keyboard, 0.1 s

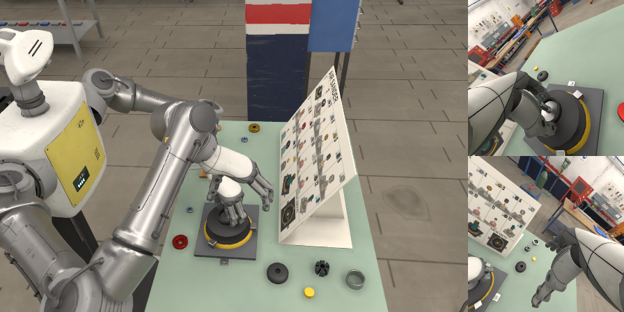R -17 594 542, 0 100 0, 99 0 -13, 104, tips 9 -10 133, 25 112 135, 7 113 135, -11 113 131. L -56 833 685, 1 100 -1, -67 1 74, 53, tips 13 -15 134, 26 -84 136, 6 -84 135, -11 -46 60. Base. Camera 910, -3 66 75, 100 4 0

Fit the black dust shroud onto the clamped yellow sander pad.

L> f3 x15
